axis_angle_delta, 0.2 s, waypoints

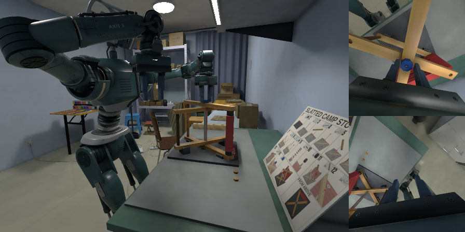R 377 -283 335, -1 -1 -100, -65 -76 1, 43. L 489 102 285, 0 0 -100, 67 75 0, 38. Base. Camera 607 -764 375, -31 93 -19, 95 31 -3

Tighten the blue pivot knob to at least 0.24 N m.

right position: 0.0 0.0 0.0
left position: 0.0 0.0 0.0; rotation: 0.04 0.14 -0.99 0.6; gripper: 4.4
base: 0.0 0.0 0.0
